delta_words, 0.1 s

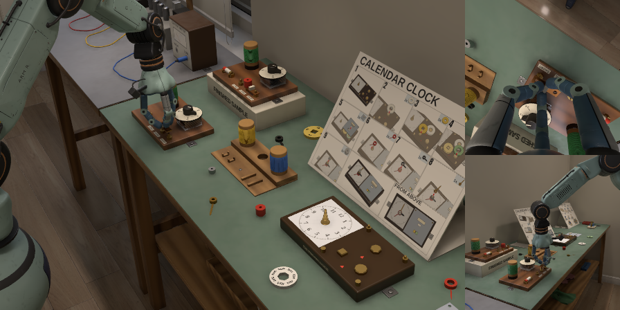R -233 917 1537, 10 98 -17, -49 20 85, 9, tips 0 -6 145, 14 7 146, -14 7 146. Camera 979, -3 56 83, 100 6 0

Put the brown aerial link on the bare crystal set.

R down 4 away 1 tipaway 1 close 9t500501499i494498498m505499498
